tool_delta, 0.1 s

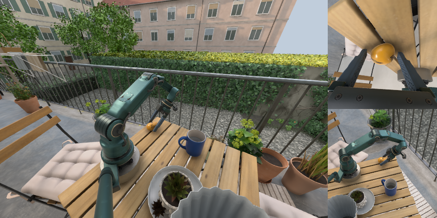R -67 412 503, -55 79 -28, 44 -1 -90, 71. Camera 1129, 0 51 86, 100 0 0

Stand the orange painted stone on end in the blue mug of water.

R500500500500500500460
